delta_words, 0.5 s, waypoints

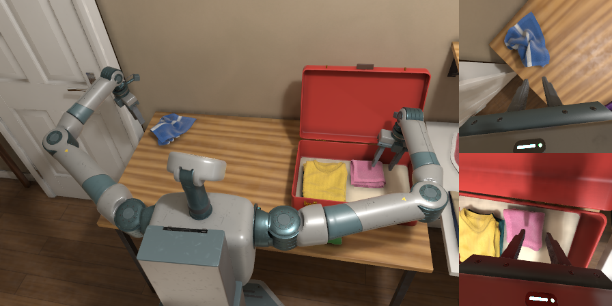R 476 1217 1042, -20 98 4, 95 20 -22, 55. L -538 1107 1328, 12 99 11, 67 0 -74, 36. Base. Camera 2050, -8 72 69, 99 11 0

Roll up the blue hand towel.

R left 35 up 79 near 1 tipnear 2 tipright 9 L left 1 tipaway 0 B500500500
